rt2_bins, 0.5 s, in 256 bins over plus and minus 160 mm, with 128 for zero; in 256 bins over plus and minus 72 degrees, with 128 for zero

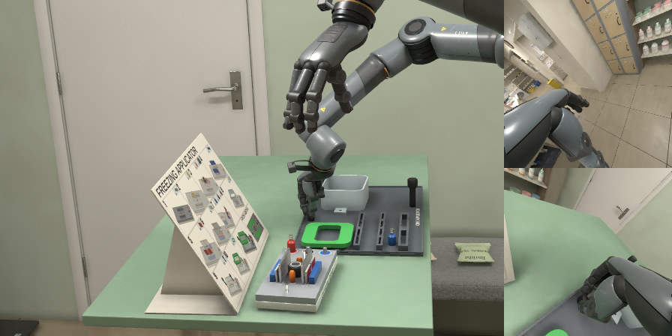R 590 -399 36, 0 0 -100, 25 -97 0, 11, tips 17 31 123, 25 59 124, 6 58 125, -13 40 62. L 602 336 463, 0 0 -100, -71 -70 0, 96, tips 17 13 122, 29 -106 123, 6 -107 125, -18 -107 121. Camera 682 1517 748, 2 -96 -29, -100 0 -7

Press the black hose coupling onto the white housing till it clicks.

0 128 130 141 128 128 128 255 128 128 128 128 128 128 128 127 128 128 129 125 128 128 128 128 128 128 0 128 128 128 128 128 128 128 128 128 128 128 128
